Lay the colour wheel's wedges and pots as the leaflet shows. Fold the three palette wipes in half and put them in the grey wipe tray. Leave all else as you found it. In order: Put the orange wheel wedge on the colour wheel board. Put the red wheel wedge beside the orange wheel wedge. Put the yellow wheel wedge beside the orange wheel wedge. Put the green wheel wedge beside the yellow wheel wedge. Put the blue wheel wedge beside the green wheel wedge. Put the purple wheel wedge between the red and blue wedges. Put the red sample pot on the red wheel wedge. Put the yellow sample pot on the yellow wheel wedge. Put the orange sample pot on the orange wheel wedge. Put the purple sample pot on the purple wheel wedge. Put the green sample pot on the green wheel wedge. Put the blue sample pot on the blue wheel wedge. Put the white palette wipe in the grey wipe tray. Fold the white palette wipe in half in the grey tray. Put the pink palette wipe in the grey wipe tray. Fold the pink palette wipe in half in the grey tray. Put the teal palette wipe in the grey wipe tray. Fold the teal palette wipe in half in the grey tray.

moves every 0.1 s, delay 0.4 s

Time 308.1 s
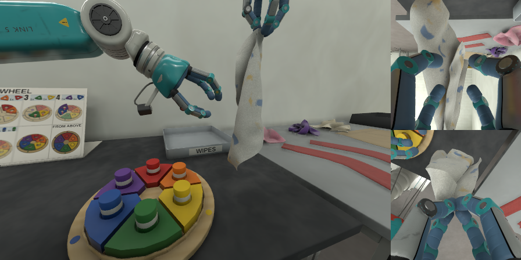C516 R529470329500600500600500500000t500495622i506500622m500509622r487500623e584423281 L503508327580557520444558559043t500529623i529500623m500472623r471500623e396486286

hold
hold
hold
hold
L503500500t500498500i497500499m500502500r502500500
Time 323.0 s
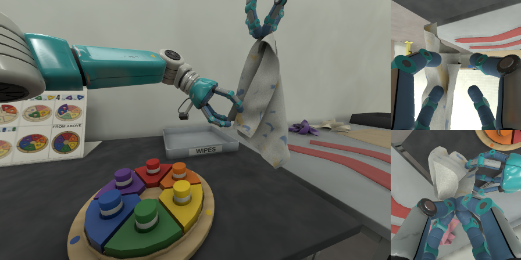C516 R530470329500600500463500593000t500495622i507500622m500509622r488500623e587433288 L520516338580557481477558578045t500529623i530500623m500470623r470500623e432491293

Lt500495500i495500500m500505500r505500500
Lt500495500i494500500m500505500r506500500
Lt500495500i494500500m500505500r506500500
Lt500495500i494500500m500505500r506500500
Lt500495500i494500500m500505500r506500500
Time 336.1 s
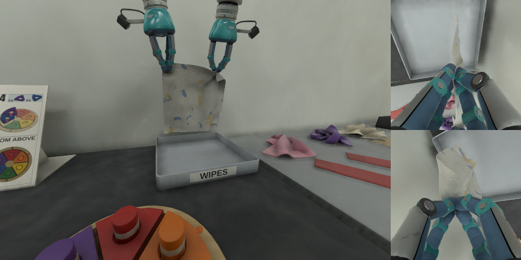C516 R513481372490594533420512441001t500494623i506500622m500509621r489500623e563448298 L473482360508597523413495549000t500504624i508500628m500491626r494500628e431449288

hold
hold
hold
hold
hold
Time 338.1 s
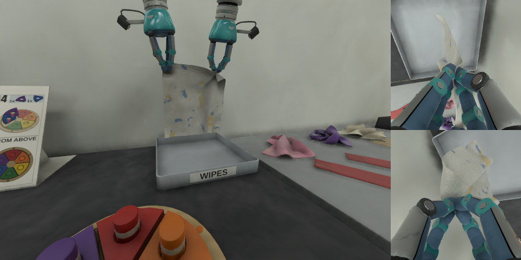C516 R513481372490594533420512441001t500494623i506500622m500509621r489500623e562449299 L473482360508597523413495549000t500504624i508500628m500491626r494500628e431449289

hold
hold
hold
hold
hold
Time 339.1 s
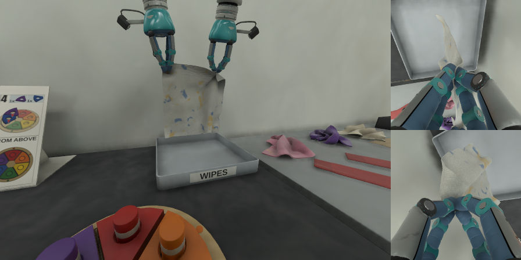C516 R513481372490594533420512441001t500494623i506500622m500509621r489500623e562449299 L473482360508597523413495549000t500504624i508500628m500491626r494500628e431449289

hold
hold
hold
hold
hold
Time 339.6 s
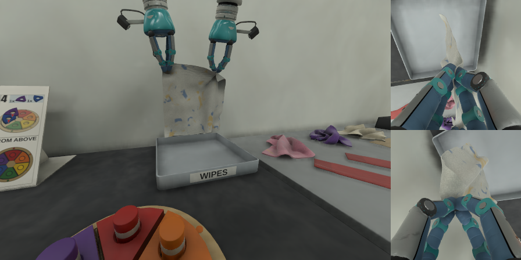C516 R513481372490594533420512441001t500494623i506500622m500509621r489500623e562449299 L473482360508597523413495549000t500504624i508500628m500491626r494500628e431449289

hold
hold
hold
hold
hold
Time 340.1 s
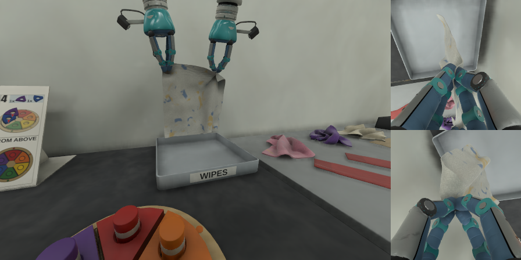C516 R513481372490594533420512441001t500494623i506500622m500509621r489500623e562449299 L473482360508597523413495549000t500504624i508500628m500491626r494500628e431449289

hold
hold
hold
hold
hold
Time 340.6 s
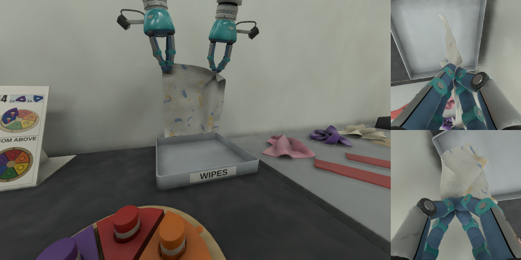C516 R513481372490594533420512441001t500494623i506500622m500509621r489500623e562449299 L473482360508597523413495549000t500504624i508500628m500491626r494500628e431449289

hold
hold
hold
hold
hold
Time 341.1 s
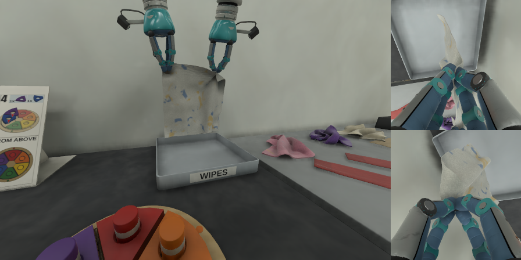C516 R513481372490594533420512441001t500494623i506500622m500509621r489500623e562449299 L473482360508597523413495549000t500504624i508500628m500491626r494500628e431449289

hold
hold
hold
hold
hold
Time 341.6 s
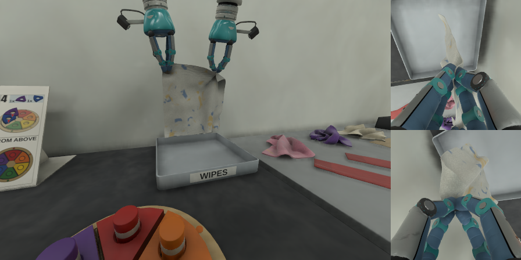C516 R513481372490594533420512441001t500494623i506500622m500509621r489500623e562449299 L473482360508597523413495549000t500504624i508500628m500491626r494500628e431449289

hold
hold
R499500501501500500500 L500500501501500500500
R499503503502500500500 L499503503502500500500
R498506506503500501500 L498506506503500501500
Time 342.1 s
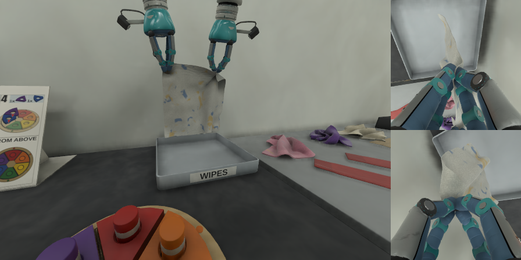C516 R513481372490594533420512441001t500494623i506500622m500509621r489500623e562449299 L473482360508597523413495549000t500504624i508500628m500491626r494500628e431449289

R498508509504500501500 L497508509504500501500
R496511511505499501500 L496511511505500502500
R495514513506500501500 L495514513506500502500
R495515515506500502500 L495515515507500502500
R495516516507500502500 L495515516507500501500
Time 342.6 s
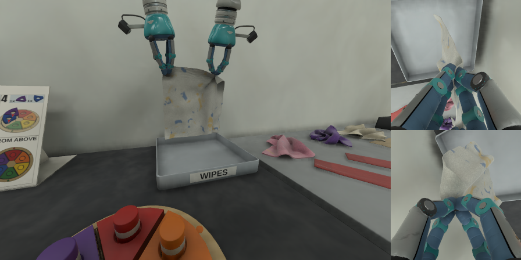C516 R513483375489592537420514442001t500494623i506500622m500509621r489500623e562450300 L472485363507596527413492549000t500504624i508500628m500491626r494500628e431451289

R495516516507499502500 L495516516507499501500
R495517515507499502500 L495517514507499502500
R497518509506500502500 L497519509506500502500
R499520501 L499521501504500501500
R503518492500500499500 L502518491501500500500
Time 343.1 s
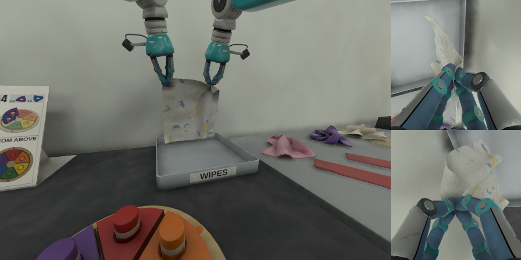C516 R510491383487588546420517443001t500494623i506500622m500509621r489500623e561455301 L470493371504593537413485547000t500504624i508500628m500491626r494500628e429454291

R505515484496500499500 L503515484497500499500
R506512479495500499500e516496500 L505513480496500499500
R506512478495500498500e516495498 L505512479496500499500
R506511478495500498500e515499499 L505512478496500499500
R506511479495500499500 L505512478495500499500
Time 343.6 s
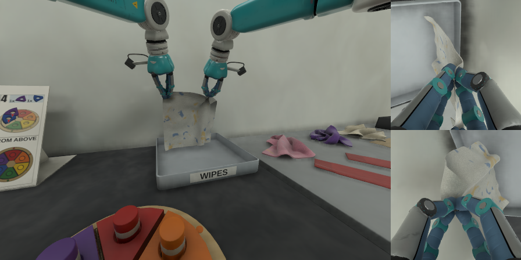C516 R510503383485586549420519444001t500494623i506500622m500509621r489500623e566461303 L469504371502591542413481546000t500504624i508500628m500491626r494500628e424460292

R506511479495500499500 L506512478495500499500
R506511479494500498500 L506511479496500499500
R505512479494500498500 L505511479496500499500
R506512479495500499500 L505512479496500499500
R506512478495500499500 L506512479496500499500
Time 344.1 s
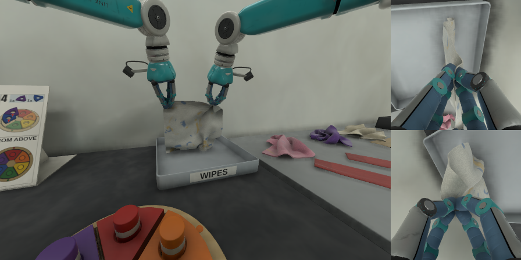C516 R513509372488590541420515442001t500494623i506500622m500509621r489500623e574460302 L473511360504594534413487548000t500504624i508500628m500491626r494500628e418461291

R506511479495500498500 L506512479496500499500
R505511479495500498500 L505512479496500499500
R506511479495500499500e510500498 L505512479495500498500
R506512478494500499500e509500498 L506512478495500498500
R506511479494500498500 L506511479496500499500
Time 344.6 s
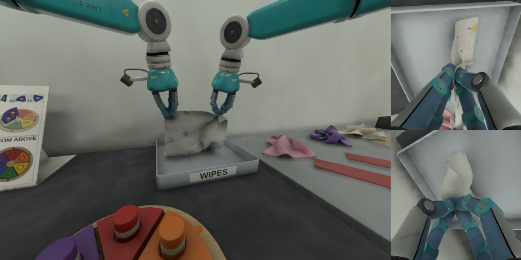C516 R516516362490594533420512441001t500494623i506500622m500509621r489500623e579461302 L476518350506596528413491548000t500504624i508500628m500491626r494500628e415463291

R506512479495500498500 L505512479496500499500
R506512479495500499500 L505512479496500499500
R506511480495500499500 L505511480496500499500
R505510481495500499500 L505511480496500499500
R504509483496499499500 L505509483496500499500
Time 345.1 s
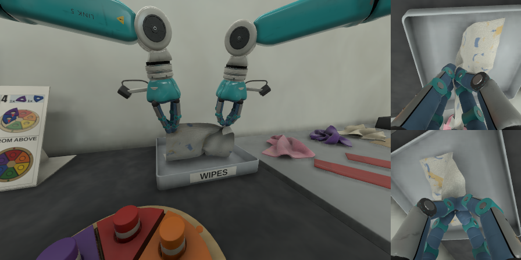C516 R519523351494597523420509440001t500494623i506500622m500509622r489500623e584462301 L479525339509597521413497549000t500504624i508500628m500491626r494500628e412466291

R504507486497499499500 L504507486
R503505490498500499500 L503504490498500500500
R502503493498500499500 L502503493
R501500496 L501501496
R500499498 L500499498500500499500
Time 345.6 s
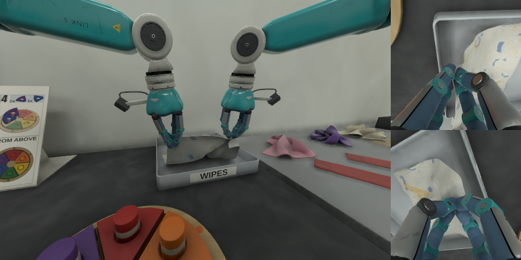C516 R522530341495599515421506439001t500494623i506500622m500509622r489500623e588464300 L482531330510598514413503549000t500504624i508500628m500491626r494500628e411469291

hold
hold
hold
R499498501 L499499501
R498498504501499500500 L498498504
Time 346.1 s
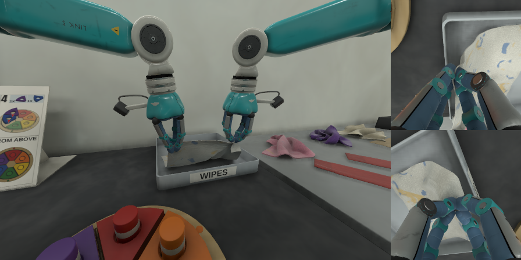C516 R523531339496599513421505439001t500494623i506500622m500509622r489500623e589465300 L482533327511599513413504549000t500504624i508500628m500491626r494500628e411470291

R497498507501498499500 L497498507
R496497510501497499500 L496497510500500501500
R494497514502497499500 L495497513
R493497517502496499500 L494497516
R492498518502495498500e483501504 L494497518
R492499518502495498500e482501504 L493498518499500501500
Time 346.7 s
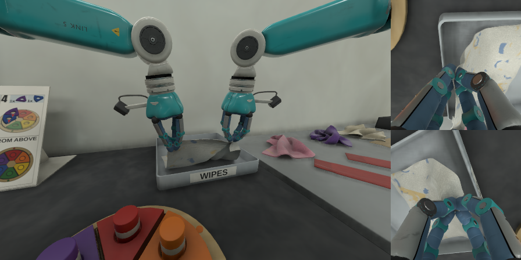C516 R522531341496599514422506438001t500494623i506500622m500509622r489500623e588466301 L482533329511599513413504549000t500504624i508500628m500491626r494500628e411470291

R492500518502495498500e483502503 L493500518
R493502518503495498500 L493502518
R493505518503496498500 L494505517501500501500
R493509518503496498500 L494507516
R494510517503496498500 L495509516502500501500
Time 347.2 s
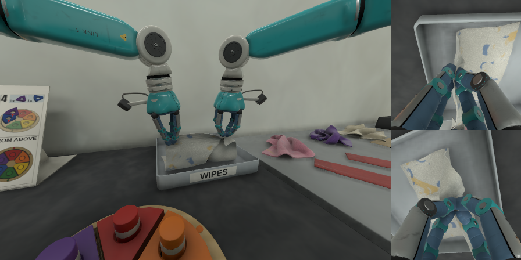C516 R518531351498599517428510431001t500494623i506500622m500509622r489500623e578467303 L478532339509599511413503549000t500504624i508500628m500491626r494500628e414471292

R494511516503495498500 L495510515
R494511515503495498500 L495511514501500501500
R495512515503496498500 L495511514501500501500
R495513514504496498500 L496513514502500501500
R495514513504496498500 L496513513
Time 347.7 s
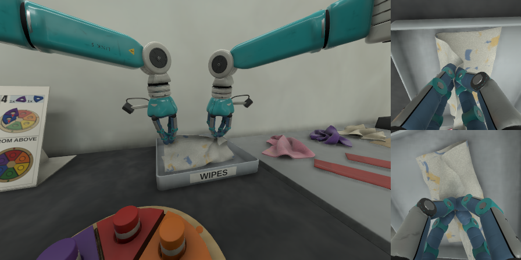C516 R514535360500598521433515427001t500494623i506500622m500509622r489500623e570471304 L474536347508599513413501548000t500504624i508500628m500491626r494500628e416474293

R495514513503496498500 L496514512501500501500
R496515512503496498500 L496514511502500501500
R496515512504496498500 L497514510502500501500
R496514511503496498500 L497514509
R497513509503497499500 L498512508501499501500
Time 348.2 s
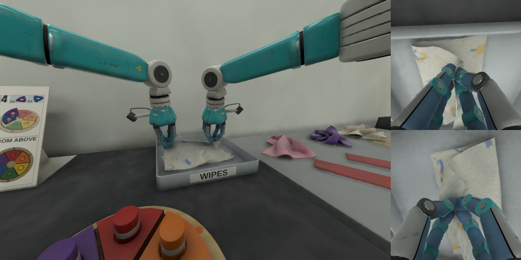C516 R511542369502596527440522423001t500494623i506500622m500509622r489500623e561477304 L472544355506599514413499549000t500504624i508500628m500491626r494500628e421479293

R497510507502498499500 L498509506
R498506504502498499500 L499505504501500501500
R499504502 L499504502
hold
hold
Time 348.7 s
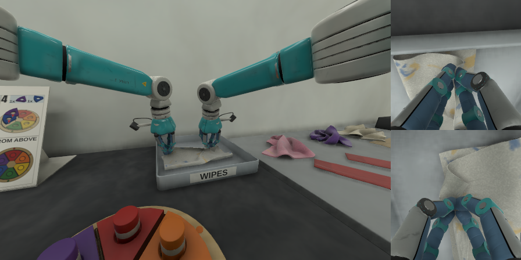C516 R509551375503595531446528420001t500494623i506500622m500509622r489500623e552485303 L470552361505599516412496548000t500504624i508500628m500491626r494500628e427485293

hold
hold
Rt500517489i479500485m500479486r523500485 Lt500480487i464500477
Rt500509493i487500490m500486491r515500490 L500498500t500488491i474500484m500522484r524500485
Rt500494498i504500498m500502498r500500497 Lt500503497i496500494m500505493r504500494
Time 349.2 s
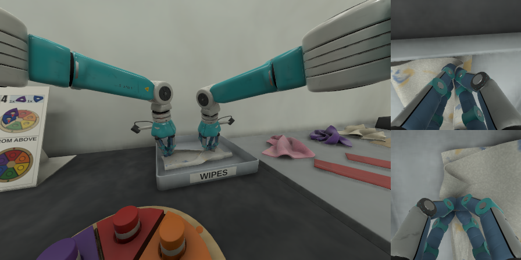C516 R509554377503594533448530420001t500494623i506500622m500509622r489500623e549488302 L469555362504598517412495548000t500504624i508500628m500491626r494500628e429487293

Rt500484500i516500501m500513501r489500500 Lt500513499i509500495m500493497r490500496
Rt500483501i518500502m500515502r487500501 Lt500515500i513500497m500491498r485500497
Rt500486501i516500502m500514502 Lt500515501i512500495m500490499r487500495
Rt500495500i507500501m500507501r494500501 Lt500507500i507500498m500493500r491500498
Rt500499500m500502500 Lt500501500i502500499m500497500r498500499
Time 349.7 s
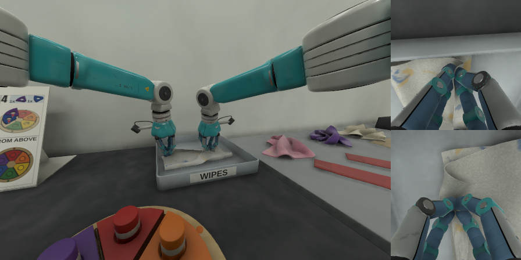C516 R509554377503594533448530420003t500493622i507500621m500509621r488500622e549488302 L469555363504598517412495548000t500505623i508500628m500491625r494500628e430487293

Lt500498500i499500501m500500501
Lr501500501
Lm500501500r501500501
hold
hold
